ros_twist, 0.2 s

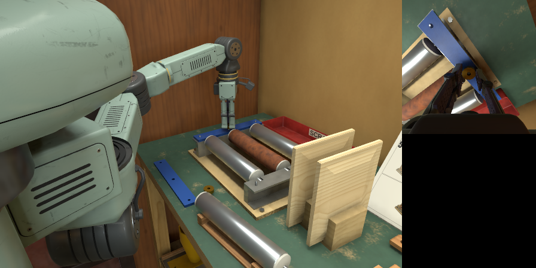R 825 227 94, 0 0 -100, 85 53 0, 28. Base. Camera 104 -343 477, 65 64 -42, 68 -73 -6

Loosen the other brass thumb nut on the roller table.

twist: {linear: {x: 0.000, y: 0.000, z: 0.000}, angular: {x: 0.00, y: 0.00, z: 2.23}}
gripper: {position: 0.000}
cmd_vel: {linear: {x: 0.000, y: 0.000}, angular: {z: 0.00}}
